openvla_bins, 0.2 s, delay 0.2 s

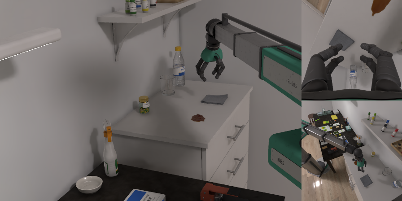R 268 -115 1895, -1 78 62, -95 19 -25, 44, tips 18 -30 146, 18 30 147, -18 30 147, -18 -30 147. Camera 1579, -6 -94 -34

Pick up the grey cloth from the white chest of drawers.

139 116 155 130 140 135 89 128 128 128 128 128 128 128 128 128 128 128 128
